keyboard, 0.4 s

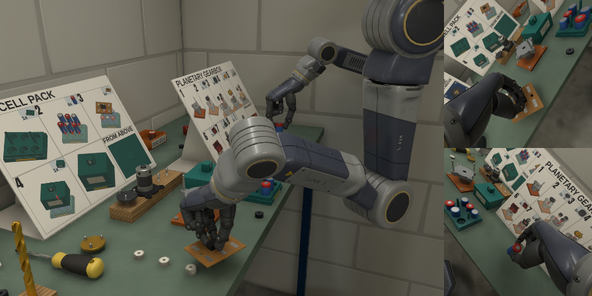R 162 316 1053, -1 100 -7, -100 0 3, 8, tips 15 31 124, 15 63 125, 7 45 63, -10 42 56, -22 42 51. L -18 384 576, 0 100 0, 65 0 -76, 9, tips 15 -35 124, 24 -59 125, 5 -59 125, -10 -43 56, -22 -42 51. Base. Camera 439, 0 34 94, 100 1 0

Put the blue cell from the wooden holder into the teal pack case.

R> a20 f1 s93 q8 x8 L> x9
